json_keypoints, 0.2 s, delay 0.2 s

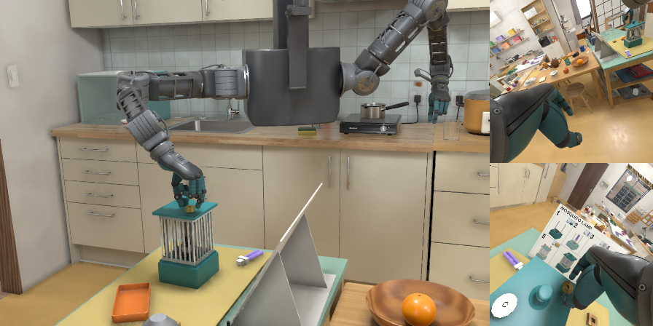R 556 -377 240, -2 0 -100, 45 89 -1, 19, tips 16 23 125, 15 70 125, 7 44 74, -10 40 66. L -17 546 332, -2 -17 -98, -99 17 -1, 23, tips 15 -20 124, 15 -73 125, 7 -43 74, -10 -40 66. Base. Camera 1830 -353 644, -97 9 -23, 10 99 -3
{"right": {"points": [558.6, -377.1, 360.3, 547.4, -394.3, 240.5, 564.9, -360.0, 240.2], "thumb": [15.5, 23.4, 124.5], "index": [15.4, 70.3, 125.4], "middle": [6.5, 43.5, 74.3], "ring": [-9.9, 40.3, 65.8]}, "left": {"points": [-14.6, 566.2, 450.0, -38.8, 549.2, 331.7, 3.8, 542.0, 331.9], "thumb": [15.0, -19.9, 124.4], "index": [15.2, -73.0, 125.4], "middle": [6.6, -43.4, 73.6], "ring": [-9.8, -40.4, 66.0]}, "base": [0.0, 0.0, 0.000]}

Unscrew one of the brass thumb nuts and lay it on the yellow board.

{"right": {"points": [556.6, -376.2, 355.3, 541.0, -388.0, 235.3, 571.2, -363.9, 235.2], "thumb": [15.5, 22.8, 124.6], "index": [15.3, 69.3, 125.3], "middle": [5.7, 43.5, 73.8], "ring": [-9.9, 40.1, 65.8]}, "left": {"points": [-14.4, 566.3, 450.1, -38.7, 549.3, 331.8, 4.1, 542.1, 332.0], "thumb": [14.6, -19.8, 124.4], "index": [15.1, -73.1, 124.8], "middle": [6.6, -43.2, 73.2], "ring": [-10.4, -40.1, 65.7]}}
